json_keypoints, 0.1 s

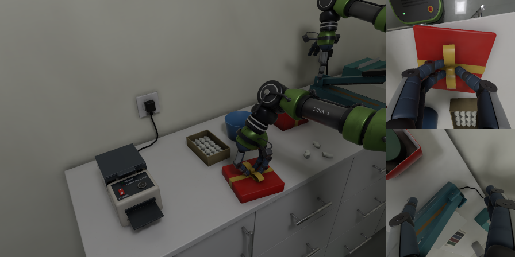R 682 -204 1045, 30 -15 -94, 77 -55 33, 126, tips 0 -75 146, 12 74 147, -12 74 147. L 444 324 897, -1 -6 -100, 21 98 -6, 16, tips 0 16 146, 12 -19 147, -12 -14 147. Camera -40 760 1444, 76 -39 -52, -49 -87 -7
{"right": {"points": [645.8, -186.3, 1157.6, 625.6, -164.3, 1020.4, 737.9, -244.1, 1068.8], "thumb": [0.0, -74.8, 145.6], "index": [11.5, 73.7, 146.7], "middle": [-11.5, 73.6, 146.7]}, "left": {"points": [444.9, 331.7, 1017.0, 447.8, 341.8, 896.2, 440.2, 306.9, 898.4], "thumb": [0.0, 16.4, 145.9], "index": [11.5, -18.8, 146.8], "middle": [-11.5, -14.3, 147.4]}}

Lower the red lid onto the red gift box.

{"right": {"points": [645.9, -185.9, 1157.6, 625.7, -164.1, 1020.3, 738.1, -243.9, 1068.8]}, "left": {"points": [444.6, 331.7, 1018.4, 445.7, 333.9, 898.0, 441.4, 314.4, 899.3], "thumb": [0.0, 13.4, 144.9], "index": [11.5, -16.8, 146.8], "middle": [-11.5, -10.3, 146.4]}}
